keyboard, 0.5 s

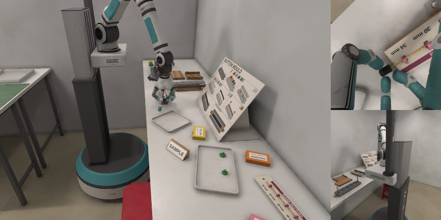R -3 533 1088, -1 100 8, 99 0 10, 24, tips 0 -20 133, 112 -37 130, 12 16 132, -12 16 133, -111 -36 130. Base. Camera 1366, 0 48 88, 100 0 0

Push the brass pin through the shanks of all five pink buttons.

> a1 r15 index 0 0 -1 little -1 -1 -1
